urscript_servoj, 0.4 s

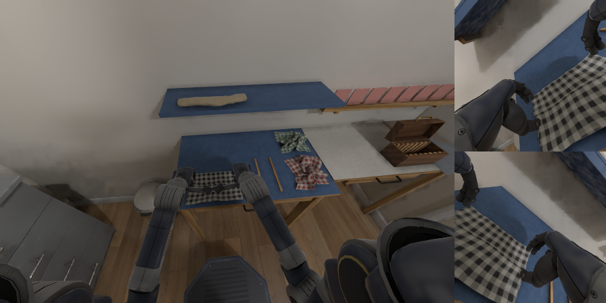R joints 10 0 -35 112 -17 -68 22, 458 -84 855, 18 1 -98, 98 4 18, 42, tips 15 18 124, 24 75 125, 6 75 125, -10 40 66, -21 39 60. L joints -5 -2 -13 114 -13 -66 16, 458 114 854, 18 -1 -98, -98 3 -18, 42, tips 15 -18 124, 23 -75 125, 7 -75 125, -10 -40 66, -21 -39 59. Torso joints 584. Base. Head -6 49. Camera 111 -8 1442, 65 -7 -75, -10 -100 0
servoj([0.1777, 0.0047, -0.6056, 1.9628, -0.2977, -1.1904, 0.3871]) # right
rq_move(144) # right
set_thumb([0.015, 0.018, 0.124]) # right
set_index([0.024, 0.075, 0.125]) # right
set_middle([0.006, 0.075, 0.125]) # right
set_ring([-0.010, 0.040, 0.066]) # right
set_little([-0.021, 0.039, 0.060]) # right
servoj([-0.0886, -0.0379, -0.2281, 1.9960, -0.2334, -1.1542, 0.2843]) # left
rq_move(143) # left
set_thumb([0.015, -0.018, 0.124]) # left
set_index([0.023, -0.075, 0.125]) # left
set_middle([0.007, -0.075, 0.125]) # left
set_ring([-0.010, -0.040, 0.066]) # left
set_little([-0.021, -0.039, 0.059]) # left
set_torso([0.584])
set_base([0.000, 0.000, 0.0000])
set_head([-0.0993, 0.8500])

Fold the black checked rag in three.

servoj([0.1482, -0.2612, -0.5979, 2.0811, -0.4756, -1.0016, 0.3985]) # right
rq_move(142) # right
set_index([0.024, 0.076, 0.125]) # right
servoj([-0.1143, -0.2840, -0.2497, 2.1206, -0.3619, -0.9698, 0.3539]) # left
rq_move(141) # left
set_index([0.023, -0.076, 0.125]) # left
set_middle([0.007, -0.076, 0.125]) # left
set_little([-0.022, -0.039, 0.060]) # left
set_base([0.000, 0.000, -0.0001])
set_head([-0.1005, 0.8500])
